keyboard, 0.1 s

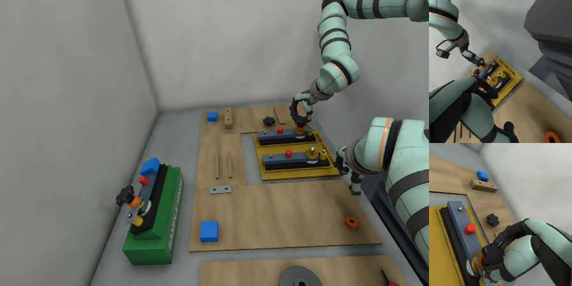R 232 417 637, 0 100 0, -40 0 92, 38, tips 12 11 105, 20 61 106, 5 62 106. L 244 402 351, 1 100 0, -2 0 -100, 30, tips 13 -10 91, 13 -69 91, 5 -36 62. Base. Camera 501, -7 60 79, 99 11 0

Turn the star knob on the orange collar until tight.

R> w1 e9 x18 thumb 0 9 -2 index -1 -5 -1 middle 0 -4 -2
